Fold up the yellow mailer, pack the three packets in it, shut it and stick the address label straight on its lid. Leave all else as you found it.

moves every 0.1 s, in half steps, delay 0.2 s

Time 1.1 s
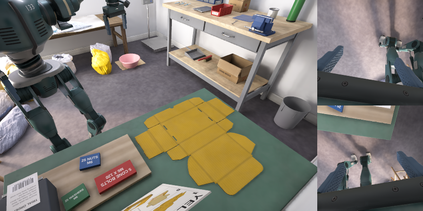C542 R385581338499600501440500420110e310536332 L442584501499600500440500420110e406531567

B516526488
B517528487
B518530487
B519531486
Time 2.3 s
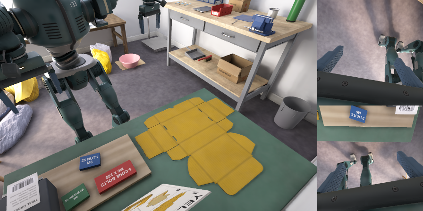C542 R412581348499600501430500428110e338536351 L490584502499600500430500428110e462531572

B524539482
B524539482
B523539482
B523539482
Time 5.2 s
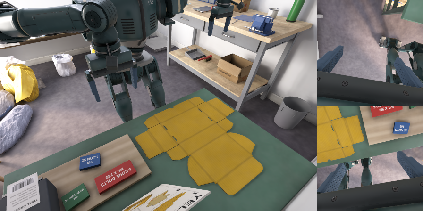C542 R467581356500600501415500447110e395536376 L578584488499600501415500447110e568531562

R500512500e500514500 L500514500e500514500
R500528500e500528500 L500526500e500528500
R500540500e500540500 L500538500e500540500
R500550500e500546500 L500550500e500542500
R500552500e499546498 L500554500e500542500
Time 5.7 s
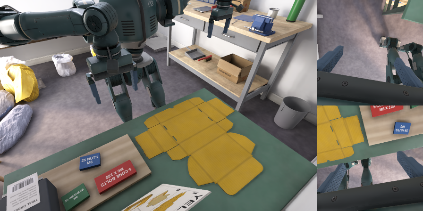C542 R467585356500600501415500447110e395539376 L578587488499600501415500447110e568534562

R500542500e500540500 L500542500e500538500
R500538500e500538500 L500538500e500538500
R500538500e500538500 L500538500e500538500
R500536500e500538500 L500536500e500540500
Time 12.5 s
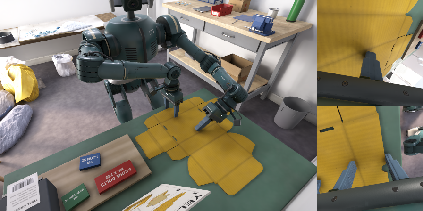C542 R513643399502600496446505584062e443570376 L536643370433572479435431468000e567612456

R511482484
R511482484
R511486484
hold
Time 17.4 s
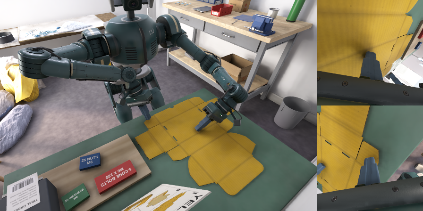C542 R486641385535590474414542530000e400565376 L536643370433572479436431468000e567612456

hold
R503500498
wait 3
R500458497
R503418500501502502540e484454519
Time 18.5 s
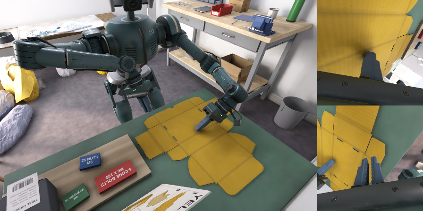C542 R488627386534591475415541533012e399558379 L536643370433572479436431468000e567612456

R558508534523542515500
R558510534522542513500
R557512537522540513500
R555518534522540513500
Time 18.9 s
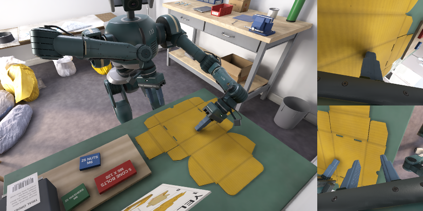C542 R498623392520596481424527559048e418551379 L536643370433572479436431468000e567612456

R547540527517534510500
R536564518513524508500
R519578509e543532498
R509578498
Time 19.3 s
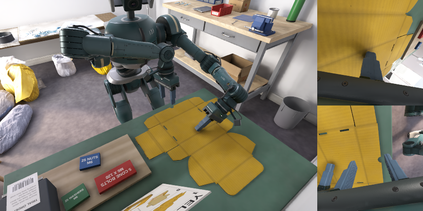C542 R510629400505600492444509582060e440555380 L536643370433572479436431468000e567612456

R502564496500500500500
R499544496
R500522497
hold
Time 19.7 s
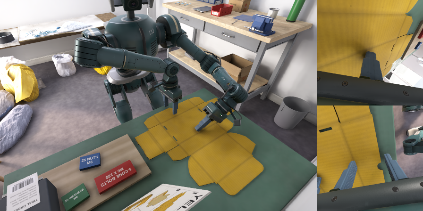C542 R512644401503600494447507584060e445560379 L536643370433572479436431468000e567612456

hold
L498526504
R502506496499500498500 L500524503
R506506491 L498526504
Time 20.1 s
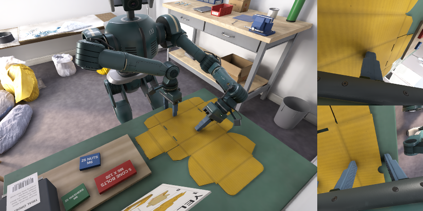C542 R512645401503600495447506584060e445561379 L536643370433572479436431468000e567612456

R510506483 L496528505
R515504477
R515504477
R511500482
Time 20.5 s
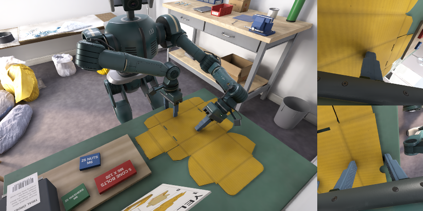C542 R512645399503600495447506584061e445561379 L536643370433572479436431468000e567612456

R511494482
R511490482
R511486484 L495530506
R509484486
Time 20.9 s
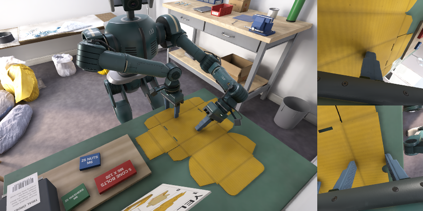C542 R513644398502600496446505584062e445562379 L536643370434572479435431468000e567612456

R510484483
R510482483
R510482483
hold
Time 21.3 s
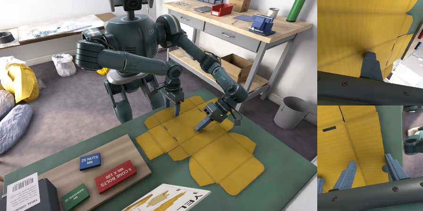C542 R513642398502600496446505584062e445561379 L536643370434572479435431468000e567612456

R509494486
R509496486
hold
R509496486
R511488482
R512480479498500497500
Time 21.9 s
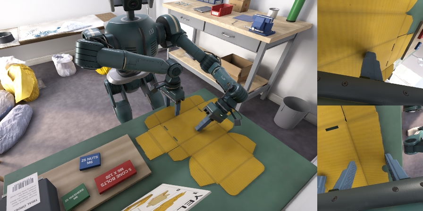C542 R514640398502600496446505584062e444560379 L536643370434572479435431468000e567612456

R502486496
R489500516495500496500
R489518518494500495500
R494528509491500494500e502494503
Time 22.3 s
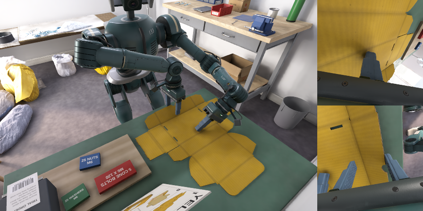C542 R514638398503600495446506584060e443559379 L536643370433572479436431468000e567612456

R500526497487500492500e506492505
R505516494483500487500e503486508
R506504491479500485500
R507492490475500483500
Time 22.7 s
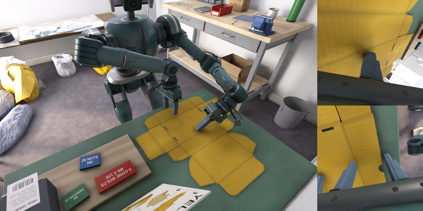C542 R512642399507599488446514583060e444558380 L536643370433572479436431468000e567612456

R507482490473500483500
R507474492473500483500
R507468490471500481500
R509464488474500482500
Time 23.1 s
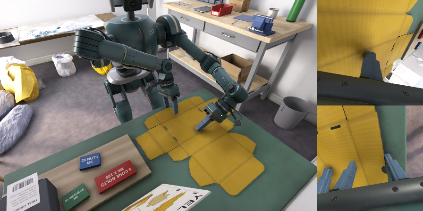C542 R513641398519594472449534579061e445553383 L536643370433572479436431468000e567612456

R511462482484500489500
R515464477
R519472469497502500500
R521480465
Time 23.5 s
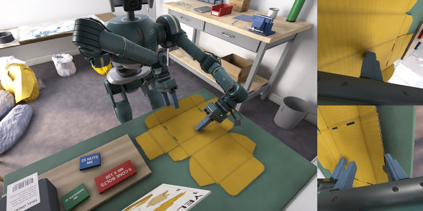C542 R514634397529586457453552572061e444547386 L536643370433572479436431468000e567612456

R523488463e498498501
R525492459
R526496458
R525502459
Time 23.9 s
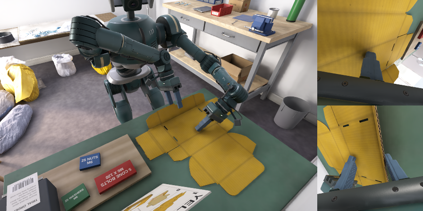C542 R518630391528585456454552571061e443546386 L536643370433572479436431468000e567612456

R523510461
R522516462
R519522466
R517524470
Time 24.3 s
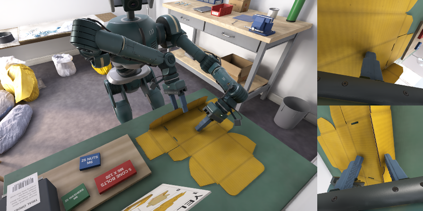C542 R522630384528585456454552572060e444548385 L536643370434572479436431468000e567612456

R510520480
R499508496500500500460
R475488523502496499460
R447472549504494499460e455464503
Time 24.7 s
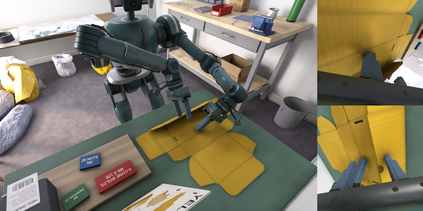C542 R525633379529585456454553571060e445552384 L536643370434572479436431468000e567612456

R428466558504488502460e438458504
R419474552505482504460e426468500
R409490535504472509500
R403508517501464512500
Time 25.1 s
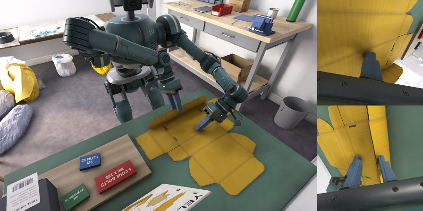C542 R514627389532586460449551569027e433544384 L536643370433572479436431468000e567612456

R409530495498456514500
R422546478496454515500
R442562458493454515500e417566475
R460568450492456513500e433586473
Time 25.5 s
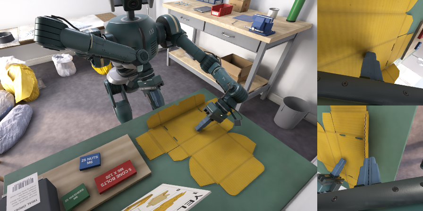C542 R494630392535589469428546552000e411548381 L536643370433572479436431468000e567612456

R479548461494472509500e460562482
R494518485
hold
hold
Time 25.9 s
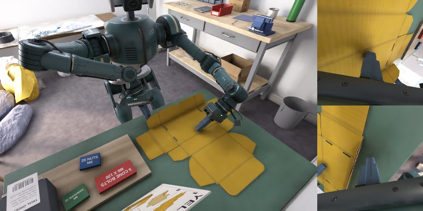C542 R487641384536590475414542530000e402560377 L536643370433572479436431467000e567612456

R505506476492488503500e498512497
R512510456486476505500e495524494
R522502449484470509500e502514493
R532488452486466511500e519492499
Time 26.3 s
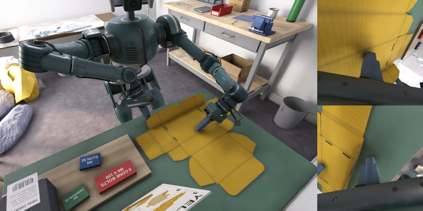C542 R487641382536590474413542525000e402561377 L536643370433572479436431468000e567612456

R543482461486466511500e534480499
R550480473487466512500e544478500
R554484490493462515500e554480500
R555488504501458519500
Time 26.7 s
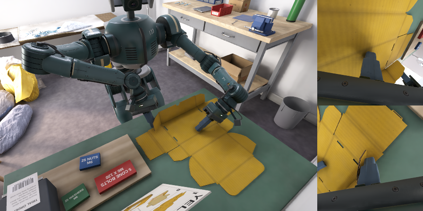C542 R494640373536589473407537499000e405561376 L536643370433572479436431468000e567612456

R553494518504456519500
R546500528504456519500
R535508534505456516500
R526512538505460514500
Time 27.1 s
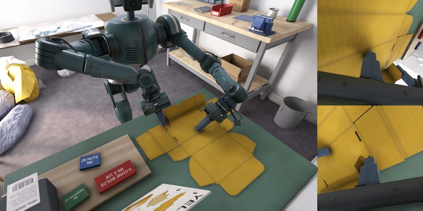C542 R505637373531593482408525470000e418558376 L536643370433572479436431468000e567612456

R515514541502476509500
R507514537501492504500
R503510520
R500504503
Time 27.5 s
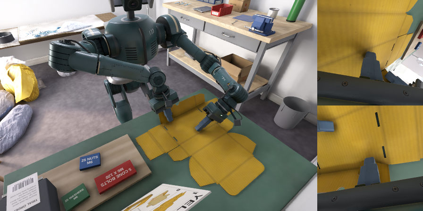C542 R511639382525596492417517447000e427559376 L536643370433572479436431468000e567612456

R498496477
R494488452
R499486428505498504500
R508490412510498510540
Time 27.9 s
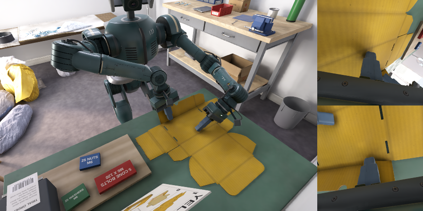C542 R511639383525597492417517447000e427560375 L536643370433572479436431468000e567612456

R504496405509498513540
R496502404507498512540e525520497
R492508404507498512540
R496512406506498515539
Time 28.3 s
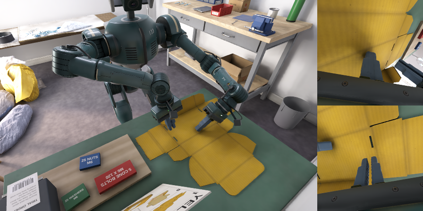C542 R511636365519598498417515447012e428564374 L536643370433572479436431468000e567612456

R502524422506498515500
R509534441504500512500
R508538467500500507500
R505534486
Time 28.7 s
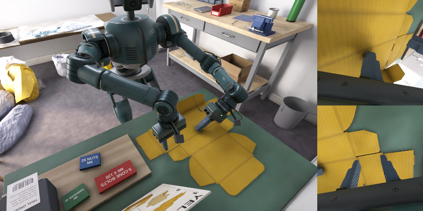C542 R510639347509600504416510446048e437571374 L536643370433572479436431468000e567612456

R502520496
hold
hold
R514506505
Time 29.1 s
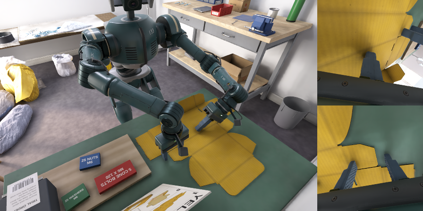C542 R511645343506600504416507446060e443576375 L536643370433572479436431468000e567612456

R524506509
R528504511
R520504507
R511500504
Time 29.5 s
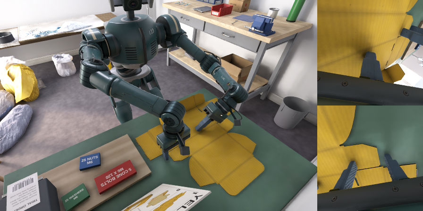C542 R513645343505600503416506446060e445576376 L536643370434572479436431468000e567612456

R508494504
R508490504
R508488504
R508488504
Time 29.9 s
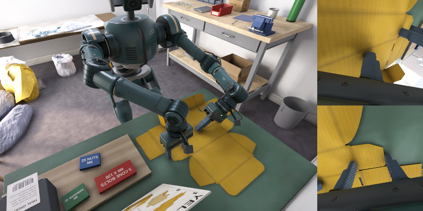C542 R515644344505600503416506446061e446575376 L536643370433572479436431468000e567612456

R508486504
R511484504
R511484504
hold
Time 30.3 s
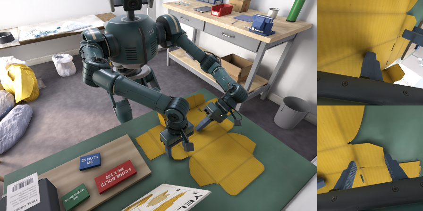C542 R515641344505600503416506446061e447574376 L536643370433572479436431468000e567612456

R508498504
hold
hold
hold
